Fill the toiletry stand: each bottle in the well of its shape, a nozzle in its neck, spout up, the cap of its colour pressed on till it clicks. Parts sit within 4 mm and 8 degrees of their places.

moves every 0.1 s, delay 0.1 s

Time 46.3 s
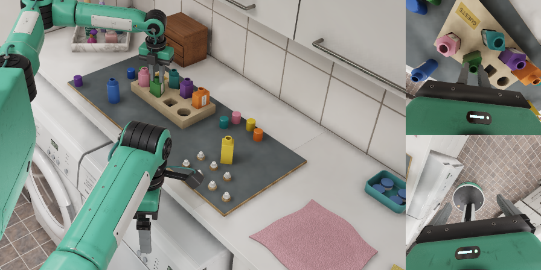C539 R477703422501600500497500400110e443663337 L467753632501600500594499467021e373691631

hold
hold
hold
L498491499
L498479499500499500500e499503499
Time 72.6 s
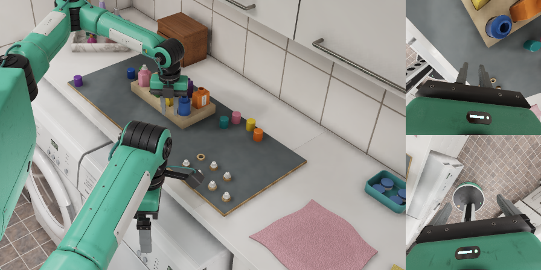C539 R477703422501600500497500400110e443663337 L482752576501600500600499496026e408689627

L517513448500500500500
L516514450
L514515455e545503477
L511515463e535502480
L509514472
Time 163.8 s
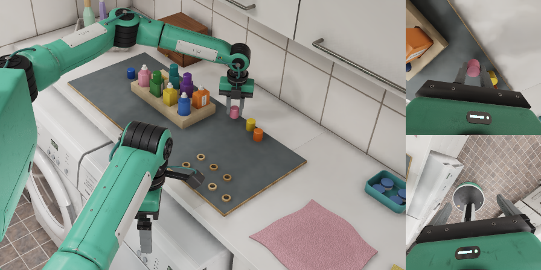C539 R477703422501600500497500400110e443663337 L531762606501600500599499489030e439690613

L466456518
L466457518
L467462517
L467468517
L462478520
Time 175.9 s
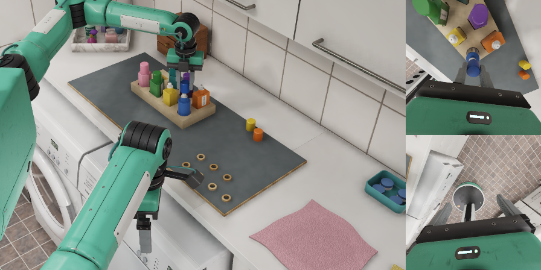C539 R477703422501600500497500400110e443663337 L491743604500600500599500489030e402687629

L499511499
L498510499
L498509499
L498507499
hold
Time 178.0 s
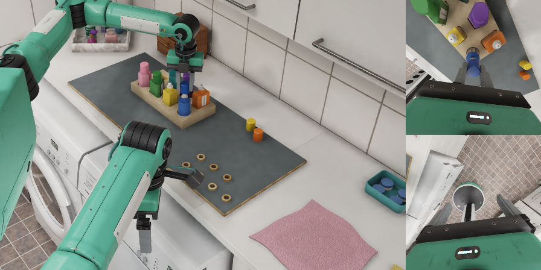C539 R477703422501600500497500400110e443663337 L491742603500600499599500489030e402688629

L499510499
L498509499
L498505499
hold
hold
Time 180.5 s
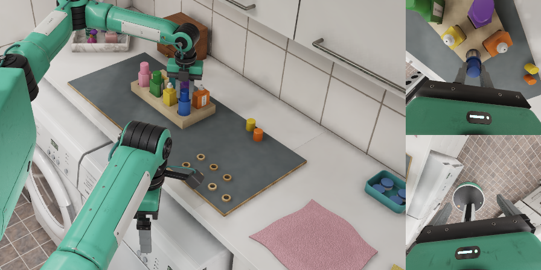C539 R477703422501600500497500400110e443663337 L491750603500600499599500489030e402689629

hold
L499498499
hold
L499497499
L499485499
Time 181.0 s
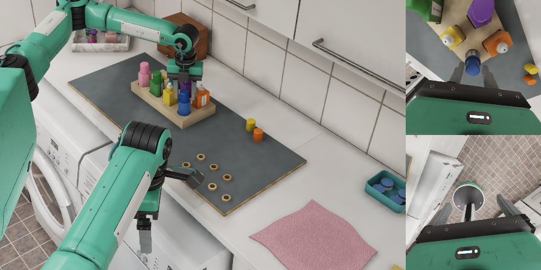C539 R477703422501600500497500400110e443663337 L491750603501600498599499489045e401689629

L500473499
L506470496
L514475492
L530487486e534489489
L543499482501500500500e547488483
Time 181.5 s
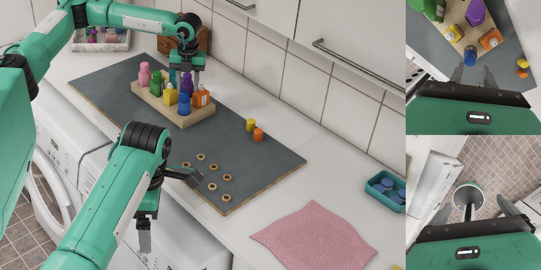C539 R477703422501600500497500400110e443663337 L496739602501600498599499489045e408686627

L550508478e553490478
L550513477
L550516478
L549517478501500499500
L549518478
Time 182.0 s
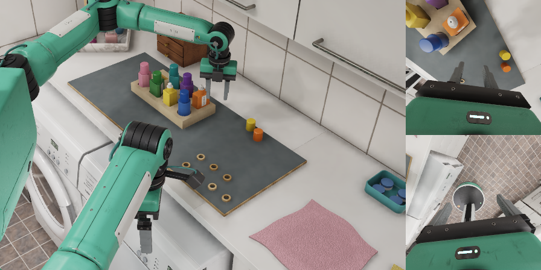C539 R477703422501600500497500400110e443663337 L523745592500600499599500489045e435684615

L549520478
L546521480
L541521482501500499500
L532521485
L523520489
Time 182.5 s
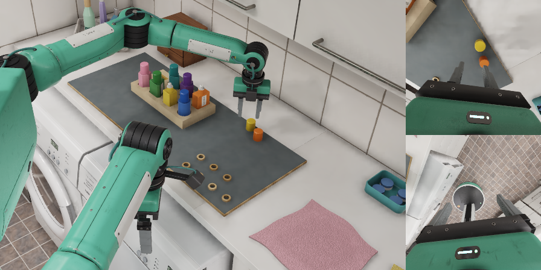C539 R477703422501600500497500400110e443663337 L545754583500600500599500490045e454688600

L513517494
L506513498
hold
L499501500
hold
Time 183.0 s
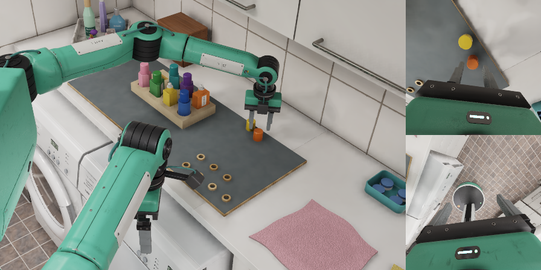C539 R477703422501600500497500400110e443663337 L553762581501600500599499490045e460692592

hold
hold
L498505500
L498512499
L498517499
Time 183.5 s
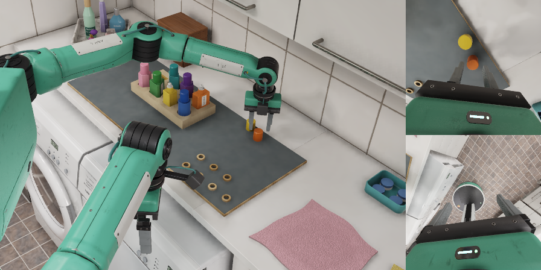C539 R477703422501600500497500400110e443663337 L553765581501600500599499490045e460694591

L499518499e505508492
L499512500e505506493
L499504499e504502494
hold
L498499500
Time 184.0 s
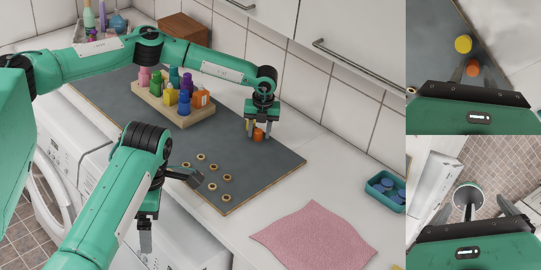C539 R477703422501600500497500400110e443663337 L553770580501600500599499489045e461696590

hold
L499499500500500500460
L499499499500500500460
L499499499500500500467
hold
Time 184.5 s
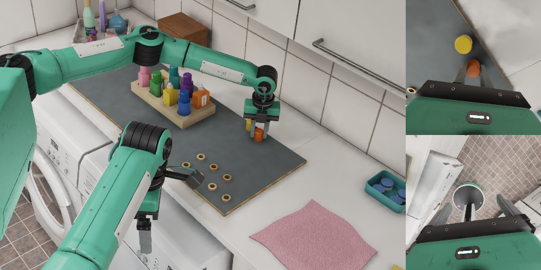C539 R477703422501600500497500400110e443663337 L553771581501600500599499489030e461695590

L496492501
L492480505
L485469512
L475465518
L467467525
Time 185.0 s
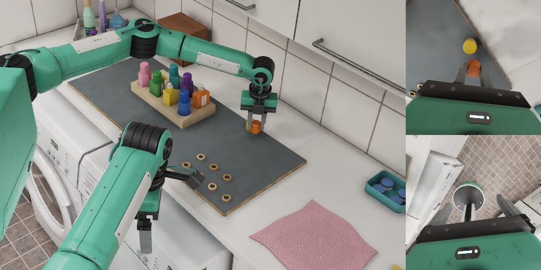C539 R477703422501600500497500400110e443663337 L549762584501600501599499489030e458692595

L462471529
L461473531
L460474531
L460475530
L460476530
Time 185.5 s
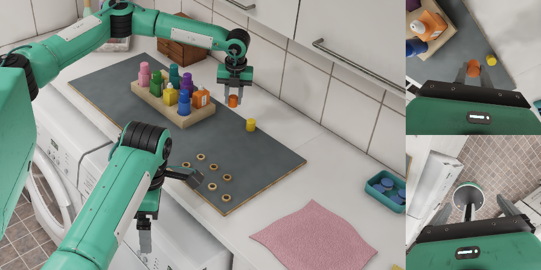C539 R477703422501600500497500400110e443663337 L529748599501600500599499489030e438685613

L461477530
L463480529
L467485525
L473490520
L480497514
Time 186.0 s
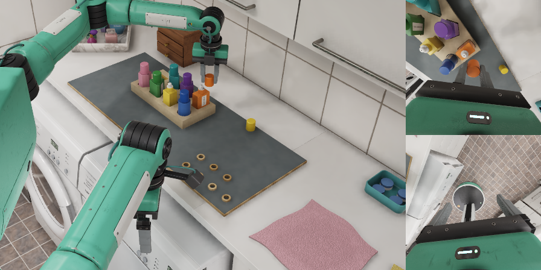C539 R477703422501600500497500400110e443663337 L510739613501600500599499489030e418684624

L487504509
L493506504
hold
hold
hold
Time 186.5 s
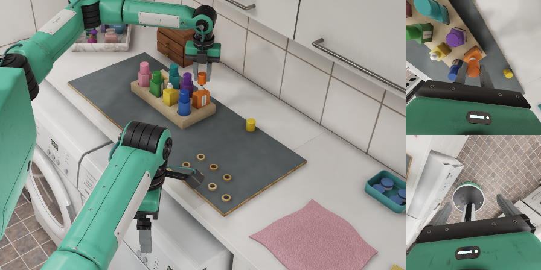C539 R477703422501600500497500400110e443663337 L505740616501600500599499489030e412686626

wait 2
L498504498
L498510498
L498512498
L499511499
L499510499
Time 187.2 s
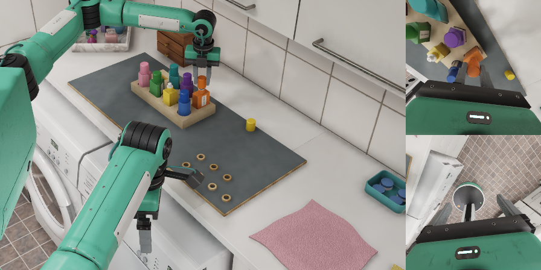C539 R477703422501600500497500400110e443663337 L505744616501600500599499490030e412686626

L499509499
hold
hold
L499501499
hold
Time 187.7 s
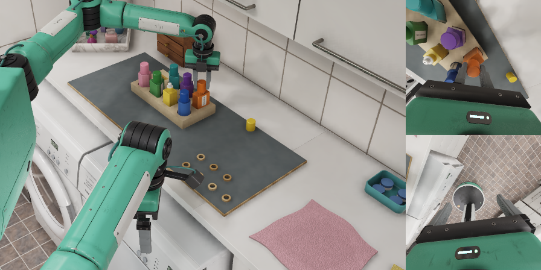C539 R477703422501600500497500400110e443663337 L505748616501600500599499489030e412687626

hold
hold
hold
L499498499
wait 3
L498504499
L498509499
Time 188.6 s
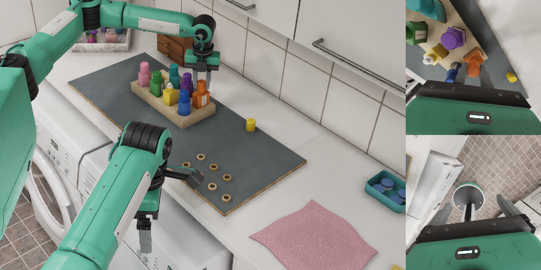C539 R477703422501600500497500400110e443663337 L505748616501600500599499489030e412687626

L499511499e503498498
L499510499
L499509498
L499508499500500500500
L499499499
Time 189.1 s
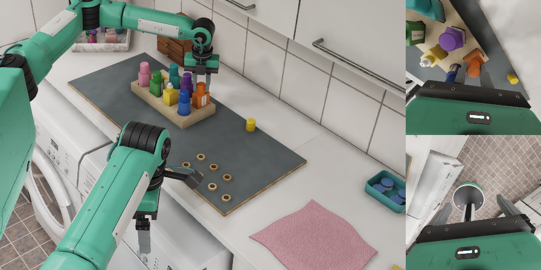C539 R477703422501600500497500400110e443663337 L505751616501600501599499490030e412687626

L499492499
L499490499
hold
hold
hold
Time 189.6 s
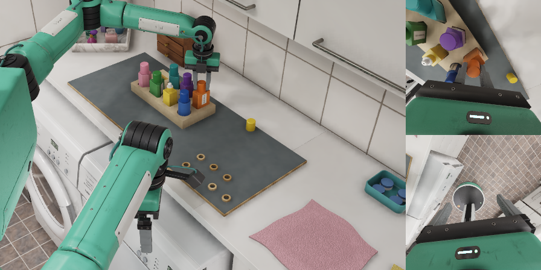C539 R477703423501600500497500400110e443663337 L505749616501600501599499490030e412687626

hold
hold
hold
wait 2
L500498499
hold
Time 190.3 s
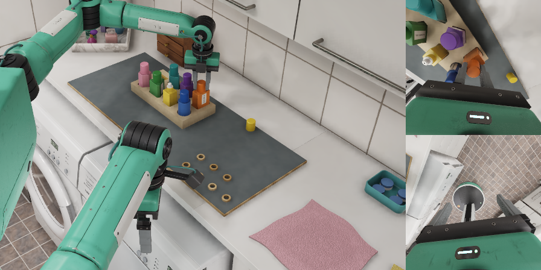C539 R477703422501600500497500400110e443663337 L505749616501600501599499490030e412687626

hold
hold
L499503498
L499507498
hold
L499501499500500500515
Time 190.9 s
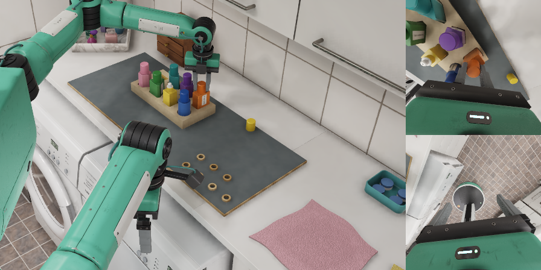C539 R477703422501600500497500400110e443663337 L505751616501600501599499490030e413687626

hold
hold
hold
L498496499
L498485499
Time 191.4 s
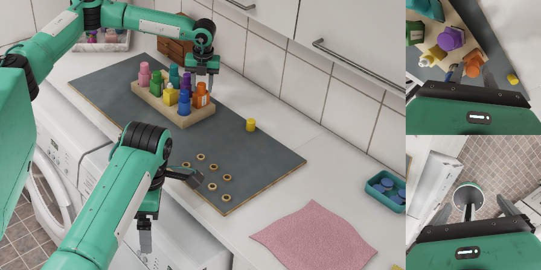C539 R477703422501600500497500400110e443663337 L505751616501600501599500490045e413687626

L500474499
L504470496500501500500
L510474493500503500500
L523485485500504500500
L536497479500504500500
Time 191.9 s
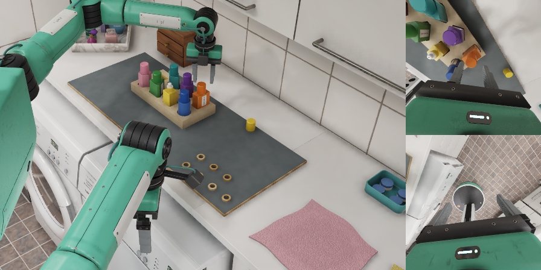C539 R477703422501600500497500400110e443663337 L507740615501600501599499488045e414685625

L543509474500504500500e546496476
L543518474500504500500e546499473
L541523475500505499500e546503471
L540527476500505499500
L538526477500504499500
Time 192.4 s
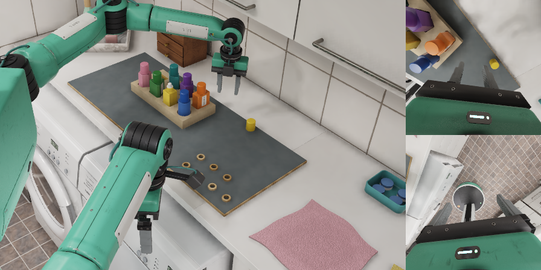C539 R477703422501600500497500400110e443663337 L531747602500600500598500479045e440685611

L535525479500504499500
L528523483501504499500
L519521487
L511516493500502499500
L504511497
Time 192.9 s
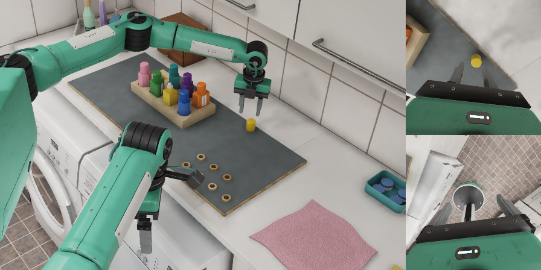C539 R477703422501600500497500400110e443663337 L546759594500600500596500474045e453690600

L500506499
hold
hold
hold
hold
hold
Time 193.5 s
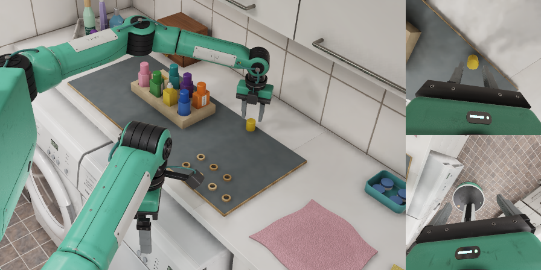C539 R477703422501600500497500400110e443663337 L548762594501600500596499472045e455692598

L499504500500500501500
L499510499
L499516499
L499517499
L498512500
L499505500
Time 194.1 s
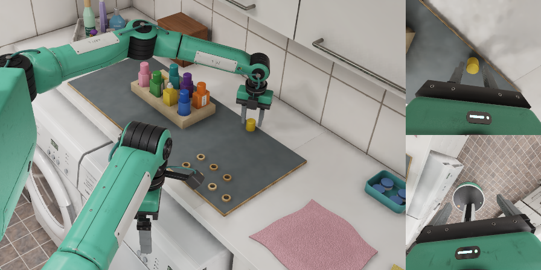C539 R477703422501600500497500400110e443663337 L548769594500600500596500472045e456695597

hold
hold
hold
L498499499501500500460
L498499499501500500460
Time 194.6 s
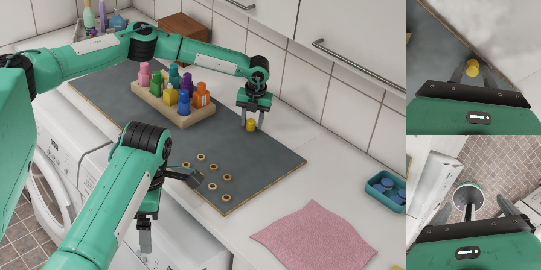C539 R477703422501600500497500400110e443663337 L548770594500600500596500472033e456696597

L499498499500500500467
hold
L495492501
L488481503500499500500
L478471508500498499500
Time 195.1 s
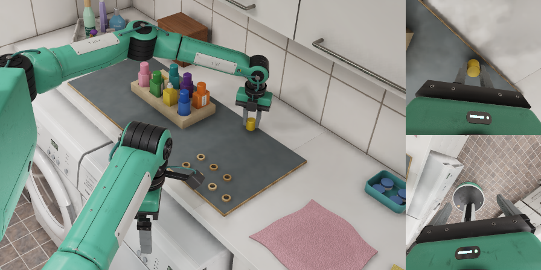C539 R478703422501600500497500400110e443663337 L546767594500600500596500473029e454694599

L466467512500497499500
L457467516500497500500
L454467517500497501500
L455467517500497501500e461487528
L455467517499496501500e462489525
